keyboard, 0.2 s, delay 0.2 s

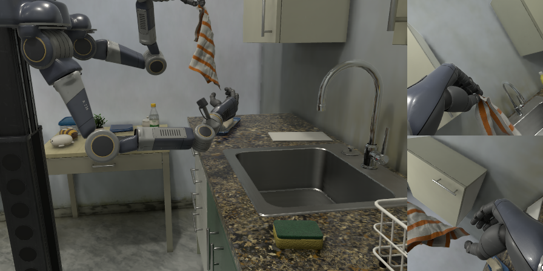R 59 183 1199, -19 -33 92, 96 -24 12, 34, tips 15 22 124, 21 71 125, 4 71 125, -13 72 122, -28 74 109. L -12 -120 1252, 66 70 -29, -69 71 16, 0, tips 13 -47 123, 22 -54 127, 3 -47 125, -13 -47 122, -28 -49 109. Base. Camera 1334, 0 27 96, 100 1 0

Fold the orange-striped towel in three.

R> a3 r8 w14 l1
